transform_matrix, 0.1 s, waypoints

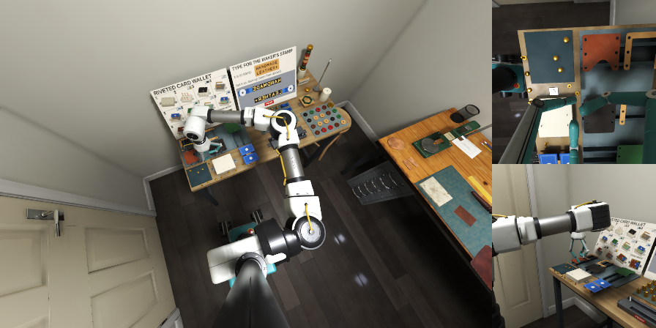R 543 63 63, 0 0 -100, 89 -45 0, 9, tips 0 0 200, 14 8 146, -14 8 146. Camera 107 -21 968, 34 -11 -93, -30 -95 0
matrix: 0.452 0.892 -0.003 0.543 0.892 -0.452 0.002 0.063 0.001 -0.003 -1.000 0.063; gripper: 0.009; thumb: 0.000 0.000 0.200; index: 0.014 0.008 0.146; middle: -0.014 0.008 0.146

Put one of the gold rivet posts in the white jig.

matrix: 0.440 0.898 -0.001 0.543 0.898 -0.440 0.001 0.063 0.000 -0.002 -1.000 0.063; gripper: 0.031; thumb: 0.000 -0.029 0.206; index: 0.028 0.016 0.174; middle: -0.028 0.017 0.174
